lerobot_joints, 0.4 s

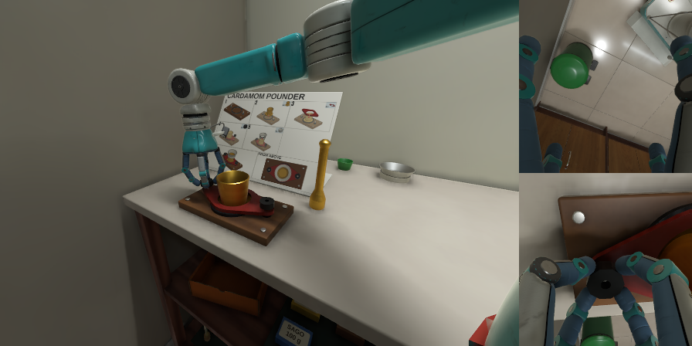R joints 78 38 -79 58 91 -82 -117, 574 -241 60, -7 -2 -100, -88 48 5, 28, tips 0 -21 123, 21 0 124, 0 21 124, -21 0 124. L joints 75 81 -39 120 -68 110 -28, 352 319 320, 0 0 -100, 0 -100 0, 126, tips 0 73 123, 73 0 123, 0 -73 123, -73 0 123. Torso joints 455. Base. Head -40 23. Camera 148 -60 264, 71 -59 -39, -64 -77 0
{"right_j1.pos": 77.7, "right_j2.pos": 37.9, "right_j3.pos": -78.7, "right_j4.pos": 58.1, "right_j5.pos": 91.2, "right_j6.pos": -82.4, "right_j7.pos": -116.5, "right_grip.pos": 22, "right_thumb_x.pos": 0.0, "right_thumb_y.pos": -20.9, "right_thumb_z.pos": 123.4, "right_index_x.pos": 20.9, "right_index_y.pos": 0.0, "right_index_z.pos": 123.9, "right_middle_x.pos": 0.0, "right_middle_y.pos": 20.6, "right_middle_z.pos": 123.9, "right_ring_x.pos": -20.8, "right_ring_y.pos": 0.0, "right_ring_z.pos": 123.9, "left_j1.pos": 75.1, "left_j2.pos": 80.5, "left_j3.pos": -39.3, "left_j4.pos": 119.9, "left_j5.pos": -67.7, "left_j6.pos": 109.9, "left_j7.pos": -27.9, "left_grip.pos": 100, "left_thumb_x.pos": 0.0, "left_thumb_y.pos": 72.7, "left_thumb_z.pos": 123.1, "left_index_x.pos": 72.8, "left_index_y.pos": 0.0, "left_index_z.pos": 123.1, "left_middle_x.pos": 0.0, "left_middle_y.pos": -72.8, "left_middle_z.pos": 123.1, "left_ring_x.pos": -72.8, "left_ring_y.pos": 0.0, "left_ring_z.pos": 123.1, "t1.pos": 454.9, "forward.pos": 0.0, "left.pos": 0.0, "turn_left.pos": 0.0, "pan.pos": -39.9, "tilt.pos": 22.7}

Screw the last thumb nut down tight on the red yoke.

{"right_j1.pos": 78.1, "right_j2.pos": 38.4, "right_j3.pos": -79.4, "right_j4.pos": 58.7, "right_j5.pos": 91.6, "right_j6.pos": -82.0, "right_j7.pos": -64.1, "right_grip.pos": 8, "right_thumb_x.pos": 0.0, "right_thumb_y.pos": -3.4, "right_thumb_z.pos": 114.1, "right_index_x.pos": -3.8, "right_index_y.pos": 0.0, "right_index_z.pos": 109.3, "right_middle_x.pos": 0.0, "right_middle_y.pos": -5.2, "right_middle_z.pos": 108.5, "right_ring_x.pos": 3.8, "right_ring_y.pos": 0.0, "right_ring_z.pos": 109.2, "left_j1.pos": 75.4, "left_j2.pos": 80.5, "left_j3.pos": -39.3, "left_j4.pos": 119.7, "left_j5.pos": -67.5, "left_j6.pos": 110.2, "left_j7.pos": -27.8, "left_grip.pos": 100, "left_thumb_x.pos": 0.0, "left_thumb_y.pos": 72.7, "left_thumb_z.pos": 123.1, "left_index_x.pos": 72.8, "left_index_y.pos": 0.0, "left_index_z.pos": 123.1, "left_middle_x.pos": 0.0, "left_middle_y.pos": -72.8, "left_middle_z.pos": 123.1, "left_ring_x.pos": -72.8, "left_ring_y.pos": 0.0, "left_ring_z.pos": 123.1, "t1.pos": 452.9, "forward.pos": 0.0, "left.pos": 0.0, "turn_left.pos": 0.0, "pan.pos": -39.8, "tilt.pos": 22.7}
